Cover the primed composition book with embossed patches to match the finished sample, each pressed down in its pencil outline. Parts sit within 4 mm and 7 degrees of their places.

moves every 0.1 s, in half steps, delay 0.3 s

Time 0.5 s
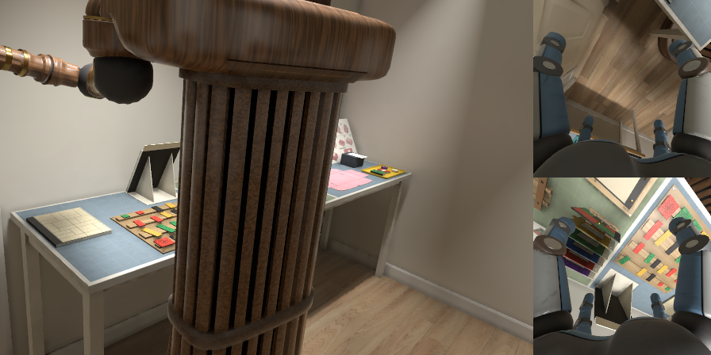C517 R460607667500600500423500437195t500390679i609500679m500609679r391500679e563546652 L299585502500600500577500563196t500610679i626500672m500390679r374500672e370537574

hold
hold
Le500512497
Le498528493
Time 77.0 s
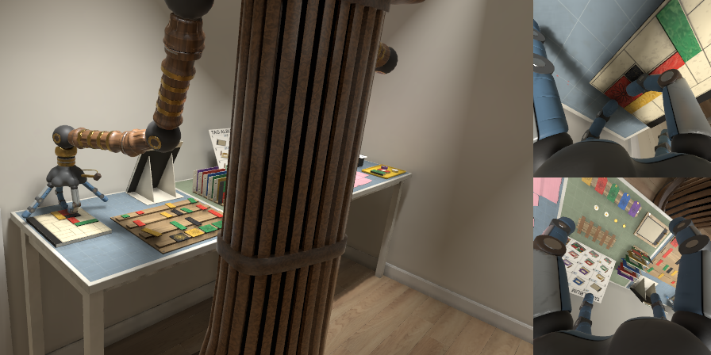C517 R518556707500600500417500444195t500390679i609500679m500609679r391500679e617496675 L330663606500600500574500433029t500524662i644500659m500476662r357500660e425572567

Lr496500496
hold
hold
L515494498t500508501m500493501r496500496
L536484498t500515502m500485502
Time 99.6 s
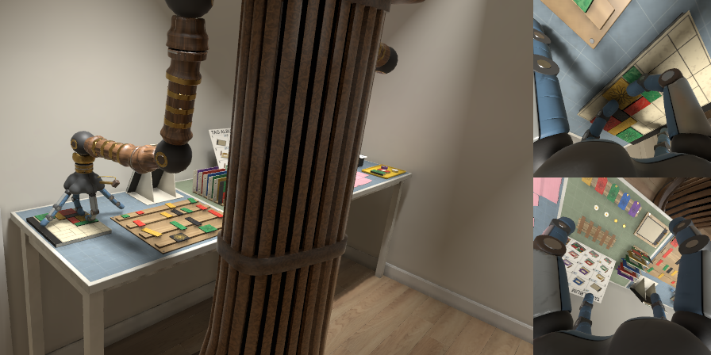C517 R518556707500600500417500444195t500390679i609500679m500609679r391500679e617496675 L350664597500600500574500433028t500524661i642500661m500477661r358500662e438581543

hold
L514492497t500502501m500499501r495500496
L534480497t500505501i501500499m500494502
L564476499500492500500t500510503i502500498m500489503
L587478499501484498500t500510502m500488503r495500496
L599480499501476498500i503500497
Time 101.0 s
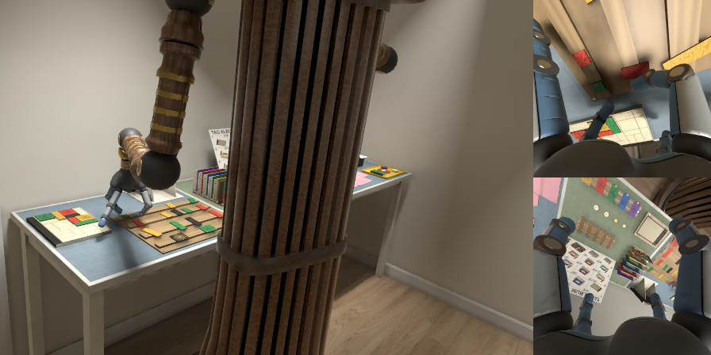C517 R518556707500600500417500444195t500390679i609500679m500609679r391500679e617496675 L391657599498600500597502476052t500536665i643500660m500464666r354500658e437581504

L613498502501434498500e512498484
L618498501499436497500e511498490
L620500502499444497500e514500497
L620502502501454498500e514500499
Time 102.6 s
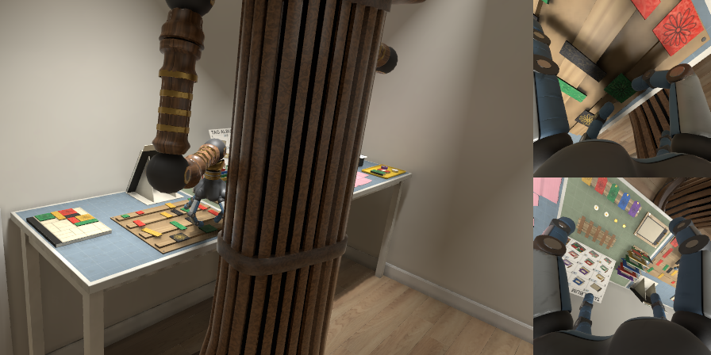C517 R518556707500600500417500444195t500390679i609500679m500609679r391500679e616496675 L462659601500600500571500571052t500536666i643500660m500464666r354500658e445580498

Li504500497m500501500r499500500
Li503500498m500502499r501500501
Lt500500499i506500495m500501499r498500498
Lt500496498m500504499
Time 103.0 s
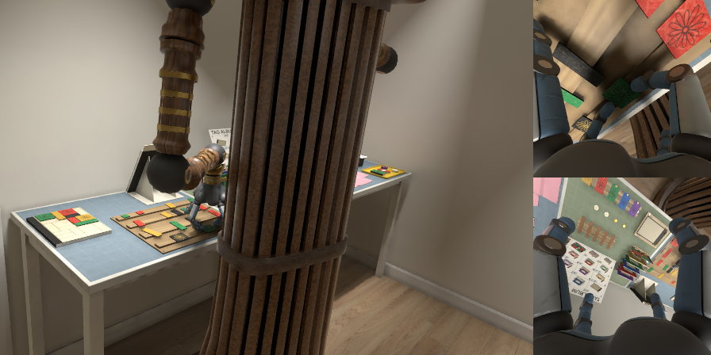C517 R518556707500600500417500444195t500390679i609500679m500609679r391500679e616496675 L462663601500600500571500571049t500534664i641500662m500466664r356500659e445581498

Lm500505499
hold
Lt500502500m500502498r497500497
L499500497t500501500i498500502m500503498r499500499
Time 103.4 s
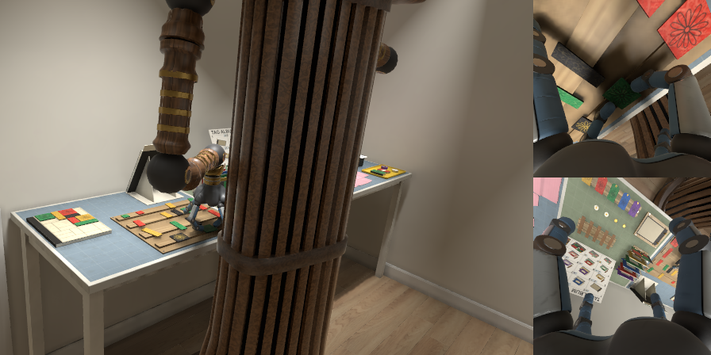C517 R518556707500600500417500444195t500390679i609500679m500609679r391500679e616496675 L462664601500600500571500571046t500533664i645500658m500468663r358500661e445581498

Li497500503r501500500
Lt500499498i496500503
Li497500503r499500499
Li498500502r497500498
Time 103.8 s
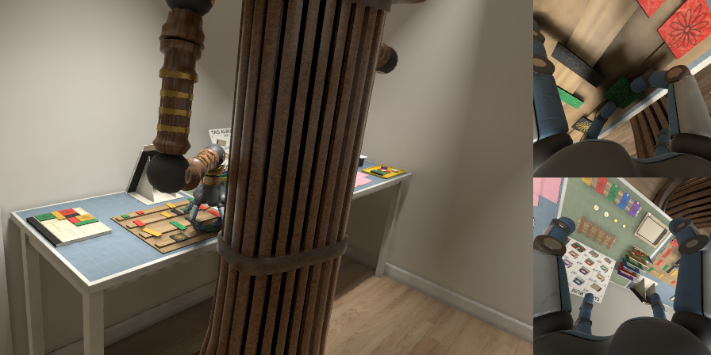C517 R518556707500600500417500444195t500390679i609500679m500609679r391500679e616496675 L462664601500600500571500571045t500534664i645500659m500470663r358500661e445581498

Lt500499499i496500503
L497498498i498500501
L484488495r499500499
L466478491
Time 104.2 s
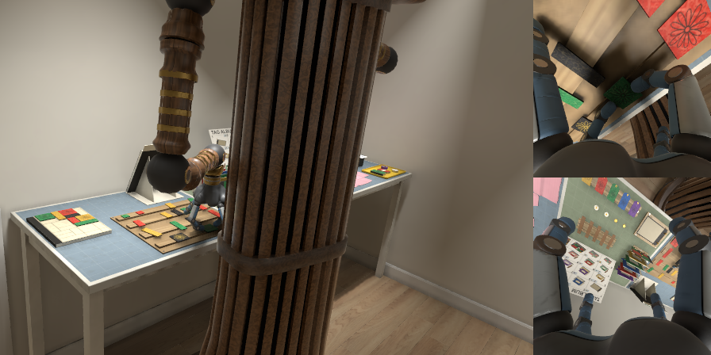C517 R518556707500600500417500444195t500390679i609500679m500609679r391500679e616496675 L462664601500600500571500571045t500534663i642500661m500470663r361500664e445581498

L434478489
L404480485i506500495r502500501
L389484480e493496484
L381488480500498500500r503500502e492498490
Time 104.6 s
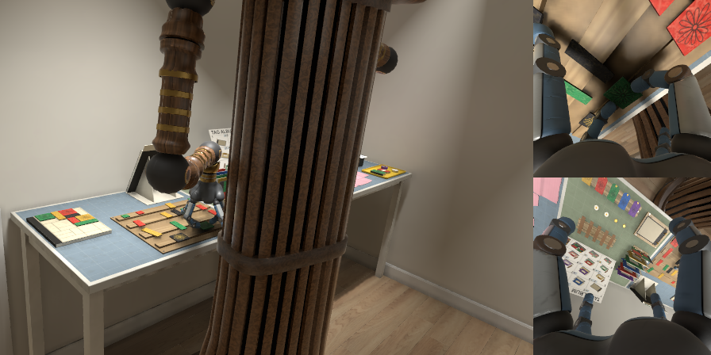C517 R518556707500600500417500444195t500390679i609500679m500609679r391500679e616496675 L457661600500600500571500571045t500534663i634500667m500470663r360500662e445580496

L380492482e497500498
L381494480e499502506
L381494480499498502500e497504512
L381496480e498506520
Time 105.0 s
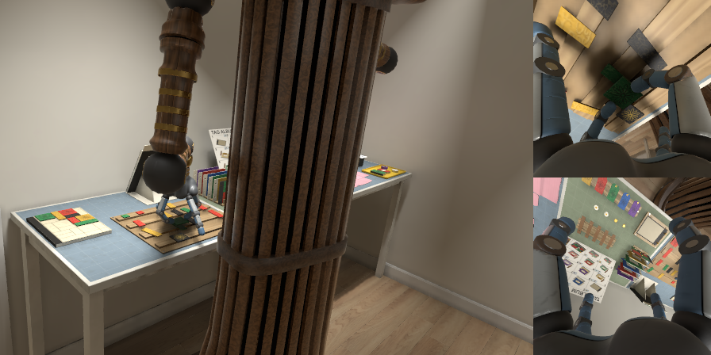C517 R518556707500600500417500444195t500390679i609500679m500609679r391500679e616496675 L432658596501600501570499571045t500534663i636500666m500470663r362500664e444579493

L380498482501496503500e498506527
L380498479e497508536
L380498479e496510546
L380500479499498502500e492510556
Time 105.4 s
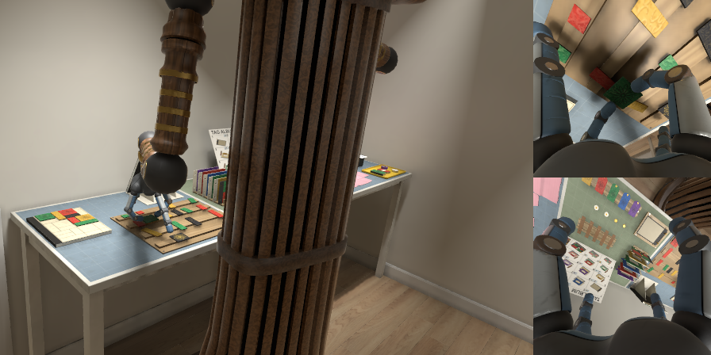C517 R518556707500600500417500444195t500390679i609500679m500609679r391500679e616496675 L405657592501600500569499572045t500534663i636500666m500470663r363500665e443580495

L380502482
L380502482501498503500
L381504480
L381504480500498504500
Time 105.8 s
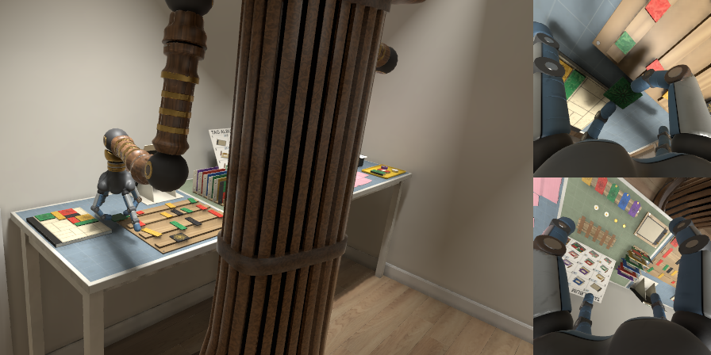C517 R518556707500600500417500444195t500390679i609500679m500609679r391500679e616496675 L379657588501600500568499573045t500534663i636500666m500470663r363500665e442582504

L385506482498498503500
L393506485
L418508488
L445508490
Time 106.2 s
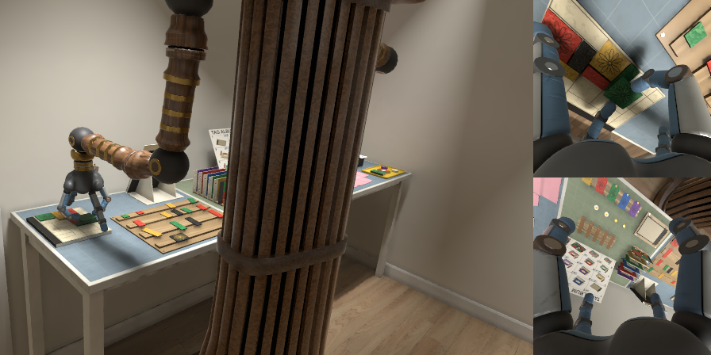C517 R518556707500600500417500444195t500390679i609500679m500609679r391500679e617496675 L352658584501600501568498574045t500534663i636500666m500470663r363500665e440583524

L474504493
hold
hold
hold
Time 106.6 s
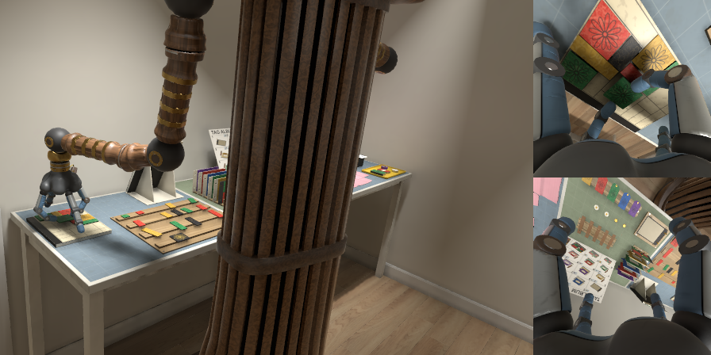C517 R518557707500600500417500444195t500390679i609500679m500609679r391500679e617496675 L336660582501600501567499574045t500534663i636500666m500470663r363500665e433581543

hold
hold
hold
L498500499
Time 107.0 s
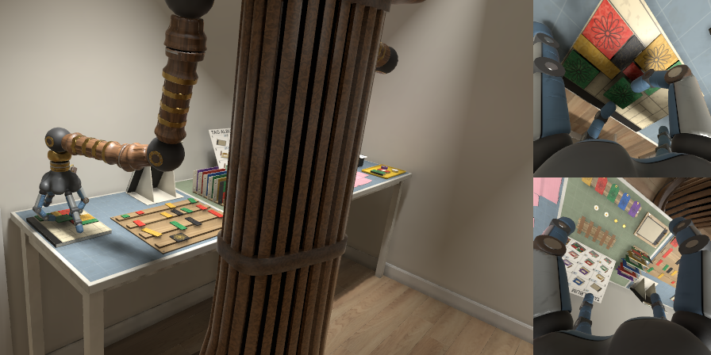C517 R518556707500600500417500444195t500390679i609500679m500609679r391500679e617496675 L336660582500600500567500574045t500534663i636500666m500470663r363500665e433581543

hold
hold
hold
L499508497
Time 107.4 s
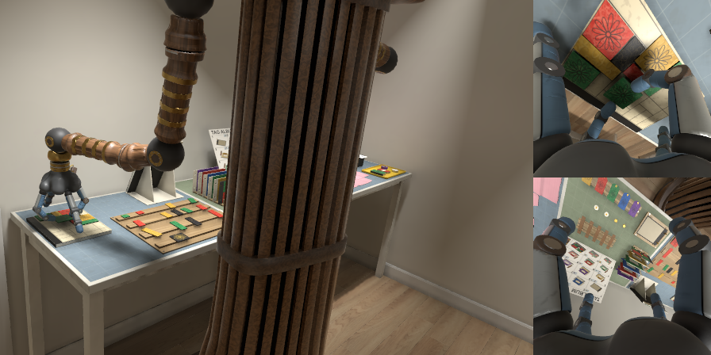C517 R518556707500600500417500444195t500390679i609500679m500609679r391500679e617496675 L336660582500600500567500574045t500534663i636500666m500470663r363500665e433581544

L498516496500498500500
L498514496
L499508497t500499500i504500497
L501504498i501500499m500501500
Lt500500501i501500500m500499500
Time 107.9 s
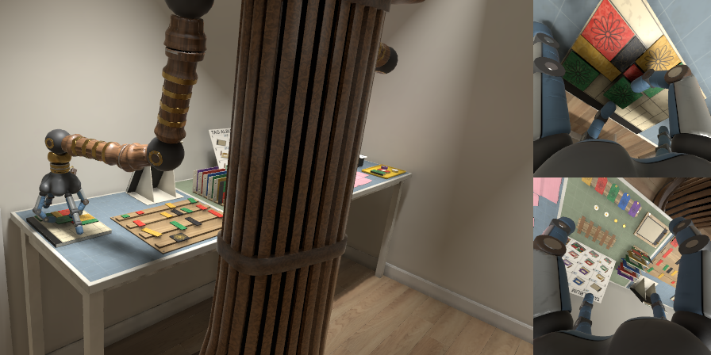C517 R518556707500600500417500444195t500390679i609500679m500609679r391500679e617496675 L336662582500600500567500574045t500534663i636500666m500470663r363500665e432580544

Lt500501500i499500501m500498500
Lt500503504i499500501m500497500
Lt500501501i503500498m500496502r496500497
Li506500495r494500495
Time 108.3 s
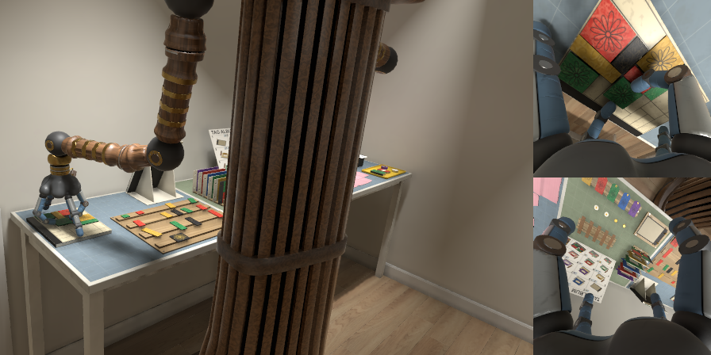C517 R518556707500600500417500444195t500390679i609500679m500609679r391500679e617496675 L336663582500600500567500575045t500534663i637500665m500470663r363500665e432580544

Li507500494r494500495
Li505500495r495500496
Li505500496
Lt500500501i505500496r498500498
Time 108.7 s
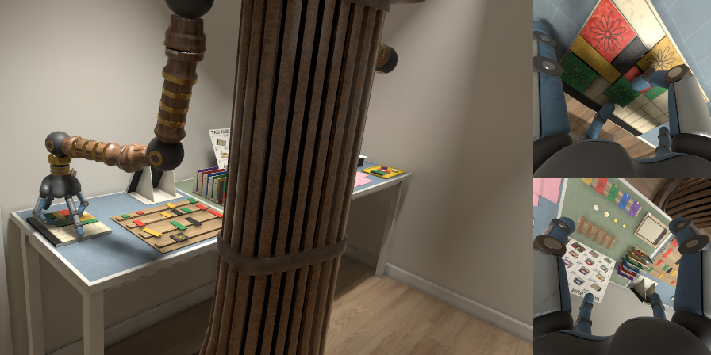C517 R518556707500600500417500444195t500390679i609500679m500609679r391500679e617496675 L336663582500600500567500575050t500535665i638500665m500466664r360500662e432580544

Li505500496r499500499
Li505500496
hold
hold
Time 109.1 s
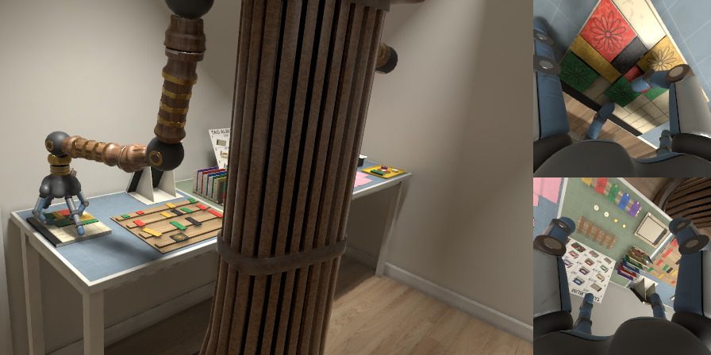C517 R518556707500600500417500444195t500390679i609500679m500609679r391500679e617496675 L336663582500600500567500575050t500535664i641500662m500465665r355500658e432580544

L500500496
Lt500501500
L500498496
hold
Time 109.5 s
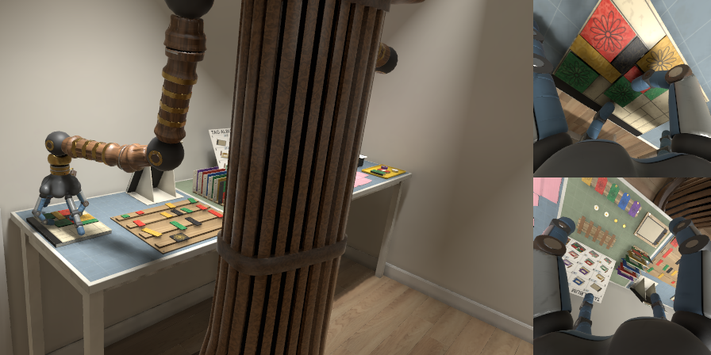C517 R518556707500600500417500444195t500390679i609500679m500609679r391500679e617496675 L336663582500600500567500575050t500535665i646500658m500465665r354500657e432580544

L499500497
hold
L499498497t500494498m500505498
L499494497t500488498m500511498
L501494498t500500499i499500501m501500500r501500501
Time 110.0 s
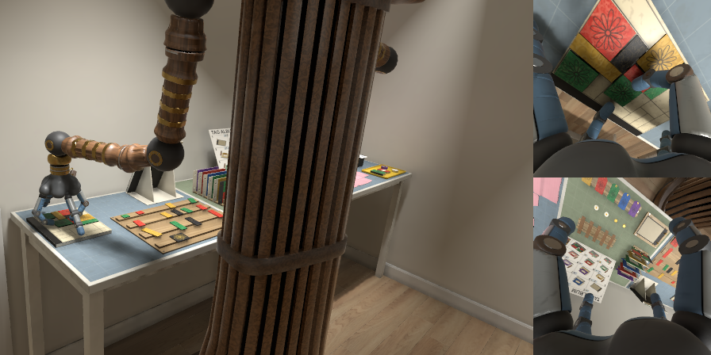C517 R518556707500600500417500444195t500390679i609500679m500609679r391500679e617496675 L336663582500600500567500575051t500536665i646500658m500465665r354500657e432580544

L501496498t500502499i498500502m500499499r502500502
Lt500503499i500500499m500504499r499500500
Lt500493499m500506499
Lt500491500i501500499
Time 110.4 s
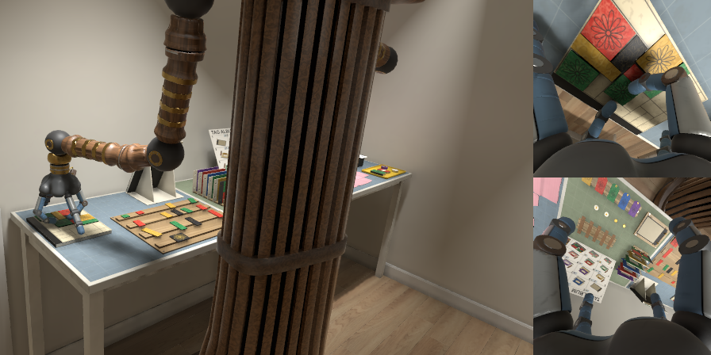C517 R518556707500600500417500444195t500390679i609500679m500609679r391500679e617496675 L336662582500600500567500575040t500530664i646500658m500471664r355500658e432580544

L499502497t500501500r501500500
L499506497t500502500i503500497m500503500r501500501
L499510497t500499500i503500497m500501500r499500499
L499510497i502500498r498500498
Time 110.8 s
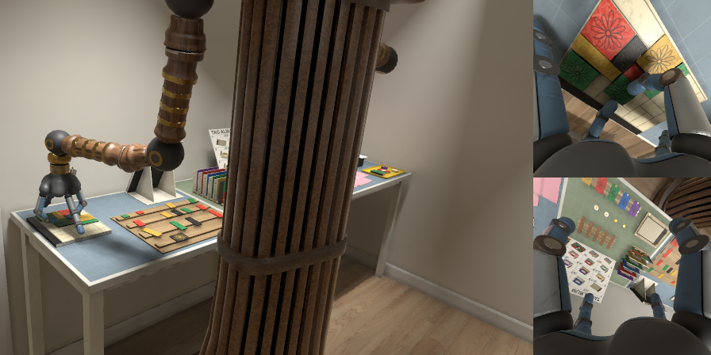C517 R518556707500600500417500444195t500390679i609500679m500609679r391500679e617496675 L336662582500600500567500575031t500525663i642500661m500475663r355500658e433580544

L499508497i502500498r499500499
L501506498i504500496m500501500r497500497
Li503500497r497500497
Lr498500498
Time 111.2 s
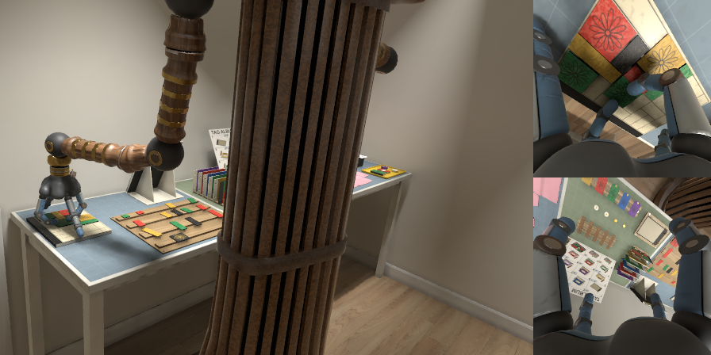C517 R518556707500600500417500444195t500390679i609500679m500609679r391500679e617496675 L336664582500600500567500575029t500525662i642500661m500476662r357500660e432580544

Li503500497
Li503500497r498500498
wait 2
L513494501t500502501i503500497m500499501r495500496
L535484507t500506502i503500497m500494502
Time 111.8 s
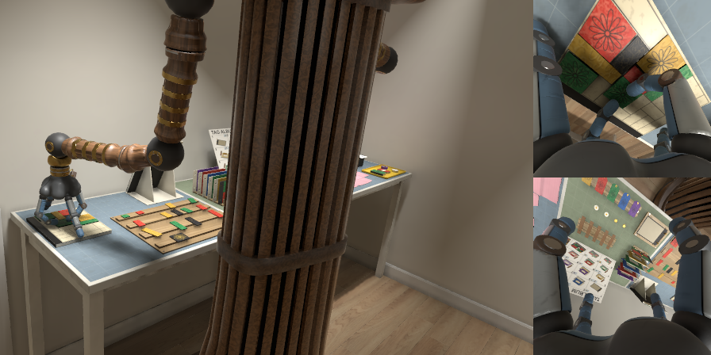C517 R518557707500600500417500444195t500390679i609500679m500609679r391500679e617496675 L336664582500600500567500575027t500524662i639500663m500477662r359500662e432580544

L564478518t500510503i503500497m500489503
L591478524t500509502m500488503r496500496
L606482529503500499500t500506501i506500495
L614486531i506500495r497500497
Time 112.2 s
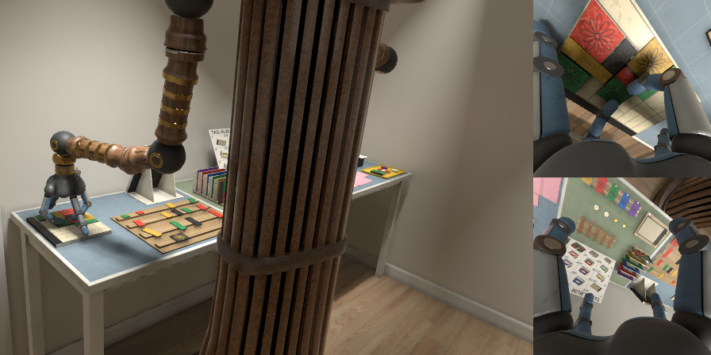C517 R518557707500600500417500444195t500390679i609500679m500609679r391500679e617496675 L341662583500600500566501575034t500528663i637500665m500474663r357500661e434581540

L616490532501502498500
L615494534i505500496r497500497
L615494534502502497500i505500496r497500497e500496449
L616494532i505500496e498496457
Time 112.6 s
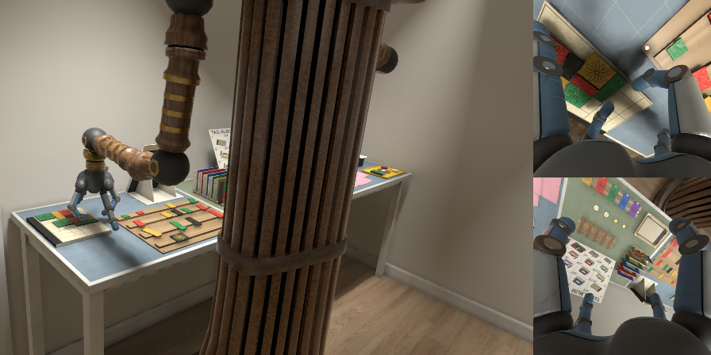C517 R518556707500600500417500444195t500390679i609500679m500609679r391500679e617496675 L365658590498600500567501575051t500535665i638500664m500464666r358500661e441583520

L618494533502502497500i505500495r497500497e499496471
L618496533
L617496535501502498500r497500497
L615496534i505500496r497500497
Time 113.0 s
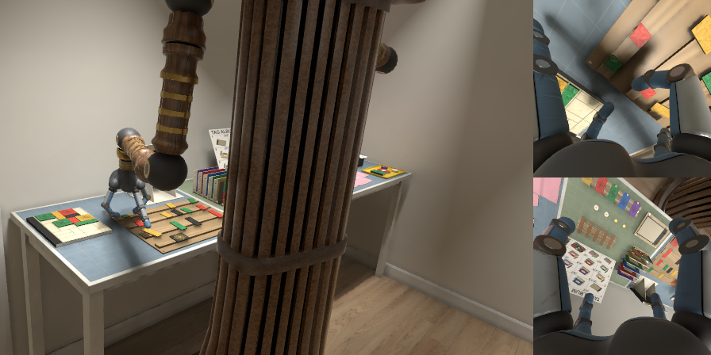C517 R518557707500600500417500444195t500390679i609500679m500609679r391500679e616496675 L390657598498600500567501574052t500535665i643500661m500464666r359500662e441582507

L615496534r497500497
L616498532501502498500r494500494
L616498532e499504521
L613500533501502498500e500504528
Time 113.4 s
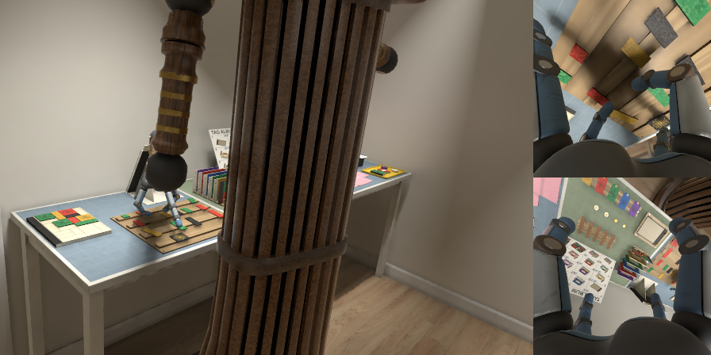C517 R518556707500600500417500444195t500390679i609500679m500609679r391500679e616496675 L416656606498600501568501573052t500535665i643500661m500464666r361500663e442582504

L616500532i502500498e505504534
L613500533
L613500533501502498500
L614502531
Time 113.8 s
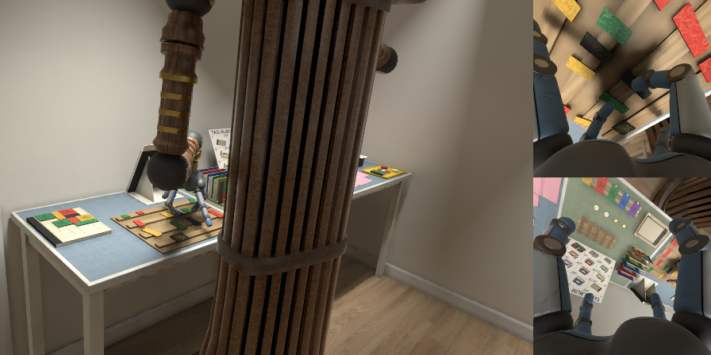C517 R518556707500600500417500444195t500390679i609500679m500609679r391500679e616496675 L442656614498600501569501572052t500535665i645500659m500464666r360500663e442582508

L610504531
L602506529
L576508520
L548508513
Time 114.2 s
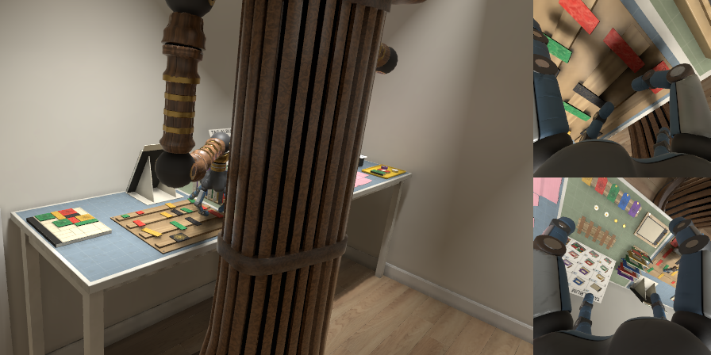C517 R518556707500600500417500444195t500390679i609500679m500609679r391500679e616496675 L467657621498600501569501572052t500535665i644500659m500464666r360500663e445583517

L523506504t500500501
hold
hold
hold
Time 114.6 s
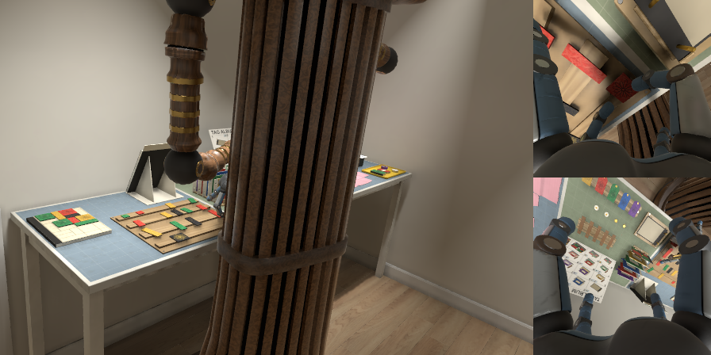C517 R518557707500600500417500444195t500390679i609500679m500609679r391500679e616496675 L482658626498600501569500572052t500535665i644500659m500464666r360500663e449583526

L499512497
L499526497t500499497i502500498m500502497
L499524497502500501500t500499499i501500499m500502499r495500496
L499514497t500499499i499500501r497500497
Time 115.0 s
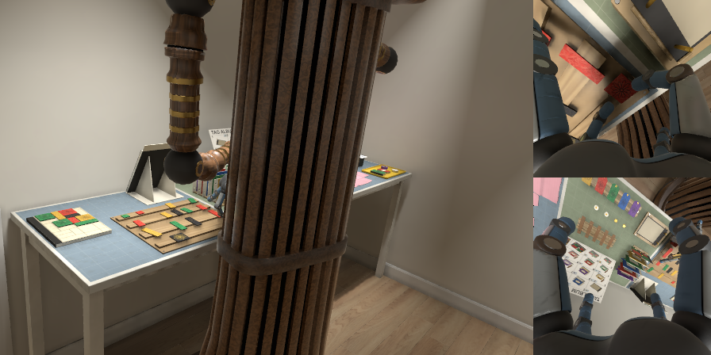C517 R518556707500600500417500444195t500390679i609500679m500609679r391500679e616496675 L482659626499600502570500572052t500535666i644500659m500464666r360500663e449583526

Li502500498m500501500r495500495
Li501500499m500502498r498500498
Li499500500r498500498
Lr498500498
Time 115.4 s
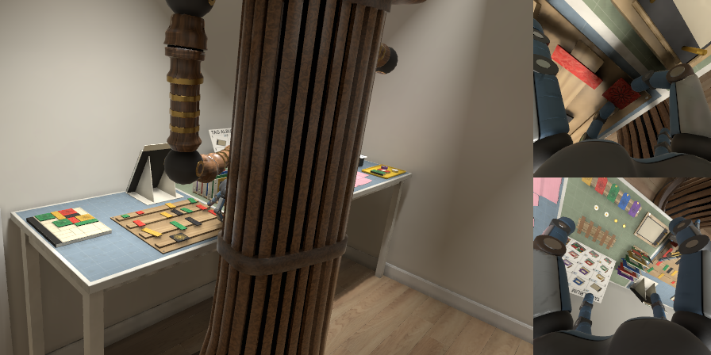C517 R518556707500600500417500444195t500390679i609500679m500609679r391500679e616496675 L482664626498600502570500572049t500534664i643500661m500466665r359500662e449583526

Lt500496499i505500496m500503500r494500494
Lm500505500
Lt500496499
Lt500502500m500501499
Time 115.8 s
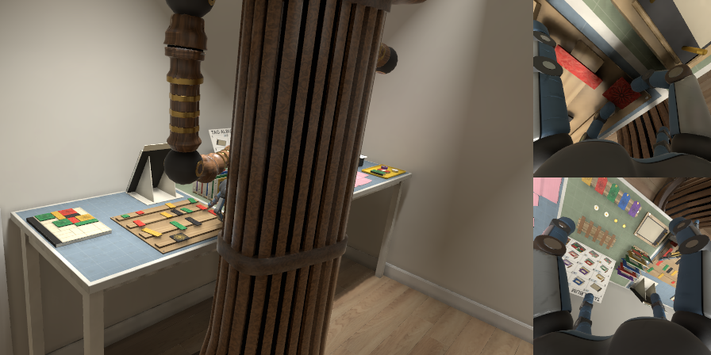C517 R518556707500600500417500444195t500390679i609500679m500609679r391500679e616496675 L482664626498600502570500572047t500534664i638500665m500467663r362500664e449583526

Lt500501499i501500499m500503498r496500496
Li499500501r497500498
Lt500499498i498500502r498500498
Lr498500498
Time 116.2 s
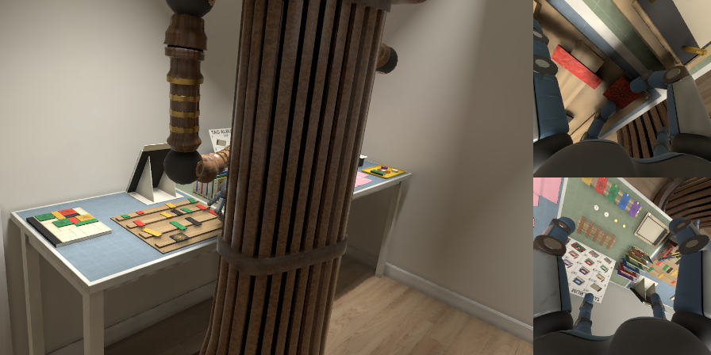C517 R518556707500600500417500444195t500390679i609500679m500609679r391500679e616496675 L482664626498600502570500572044t500533664i644500660m500469663r360500663e449583526

Li499500501
L497498498r504500503
L484488492
L465478484
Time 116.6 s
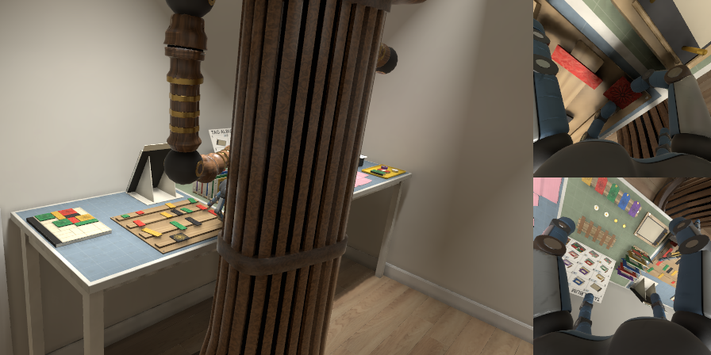C517 R518556707500600500417500444195t500390679i609500679m500609679r391500679e616496675 L482664626498600502570500572044t500534663i642500662m500470663r359500662e449583526

L435476473
L407480461
L391486453
L386490453e478496447
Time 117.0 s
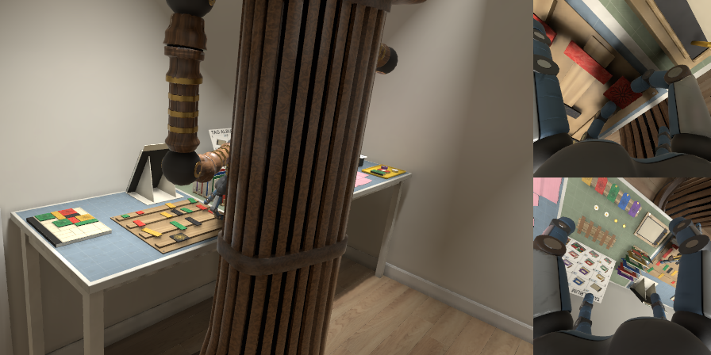C517 R518557707500600500417500444195t500390679i609500679m500609679r391500679e616496675 L477660624498600502570500572045t500534663i641500662m500470663r362500664e448583524

L383492453500498500500e478494452
L385494454
L383496453499498502500
L384496452
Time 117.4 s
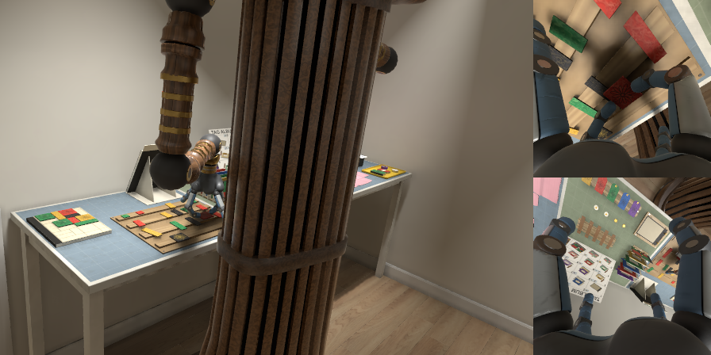C517 R518556706500600500417500444195t500390679i609500679m500609679r391500679e616496675 L453657614499600502570499572045t500534663i641500662m500470663r363500665e444583510

L383498453
L383500453499498502500e492494479
L384500452e491496483
L386500453e496498491
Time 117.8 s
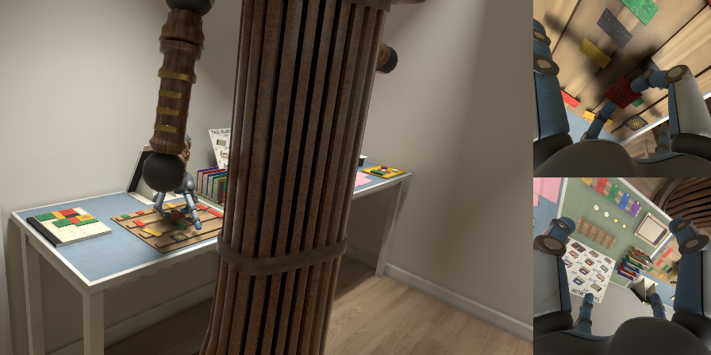C517 R518556707500600500417500444195t500390679i609500679m500609679r391500679e616496675 L427656604499600502569499573045t500534663i641500662m500470663r363500665e442581500

L383502453501498503500e498500499
L383502453e498502508
L386502453500498500500e497504517
L386504453
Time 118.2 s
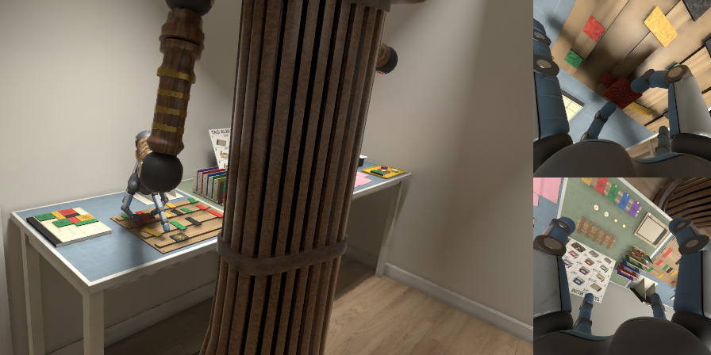C517 R518556707500600500417500444195t500390679i609500679m500609679r391500679e616496675 L401657595499600502568499573045t500534663i641500662m500470663r363500665e440580496

L388506454
L397508457
L422510467
L448510478500498504500
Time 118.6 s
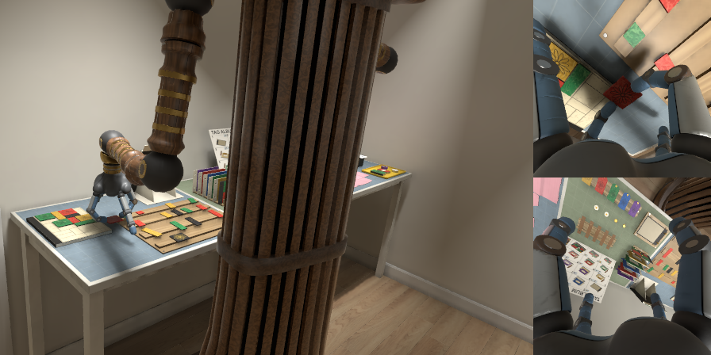C517 R518556707500600500417500444195t500390679i609500679m500609679r391500679e617496675 L376658584500600502568499574045t500534663i641500662m500470663r363500665e440581500

L475506487
hold
hold
hold
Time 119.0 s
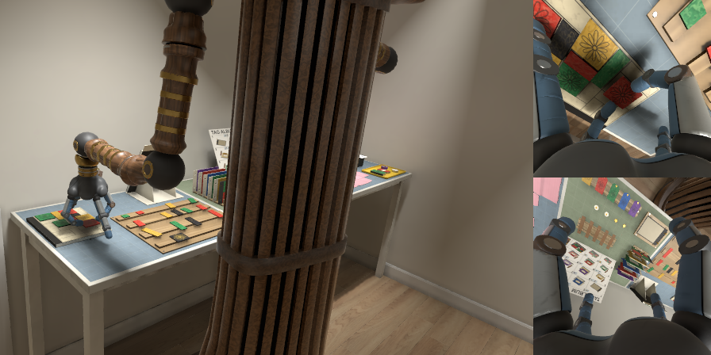C517 R518557707500600500417500444195t500390679i609500679m500609679r391500679e617496675 L360660578499600502567499574045t500534663i641500662m500470663r363500665e440582508

L499510497
L496518495
L498516496
L499510497t500499500
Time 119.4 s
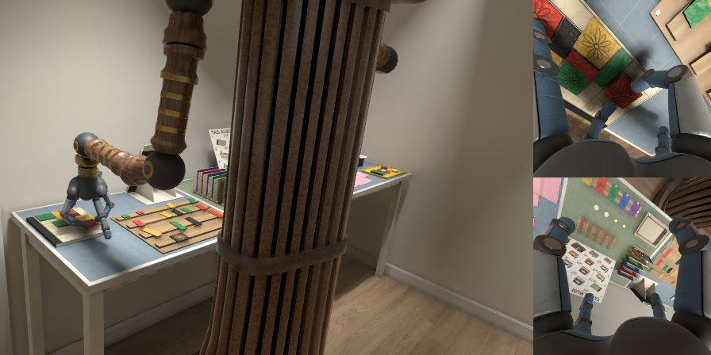C517 R518556707500600500417500444195t500390679i609500679m500609679r391500679e617496675 L360660578498600502567500574045t500534663i641500662m500470663r363500665e440582508

Lm500501500
L499502497t500500501m500499500
Lt500501501m500498500e494500499
Lt500504505m500497500
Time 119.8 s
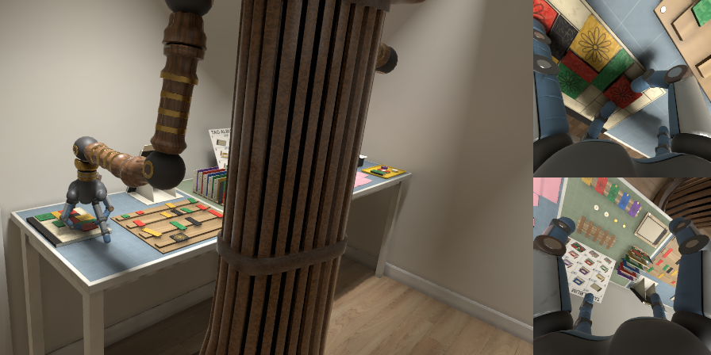C517 R518556707500600500417500444195t500390679i609500679m500609679r391500679e617496675 L360663578498600502567500574045t500534663i641500662m500470663r363500665e440582509

Lt500501501i502500498m500495502r497500497
Li503500497r494500495
Li504500497r493500495
Li505500496m500499500r494500496
